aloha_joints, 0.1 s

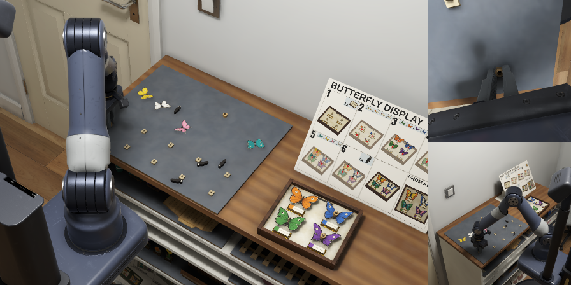R joints -36 45 92 0 43 119, 422 263 25, 0 1 -100, -99 -12 -1, 13. Torso joints 527. Base. Camera -619 -777 1443, 59 37 -72, 55 -83 3
[-0.625, 0.777, 1.601, 0.007, 0.754, 2.074, 0.12, 0.527, 0.000, 0.000, 0.000]

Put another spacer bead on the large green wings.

[-0.625, 0.771, 1.602, 0.007, 0.760, 2.074, 0.00, 0.527, 0.000, 0.000, 0.000]
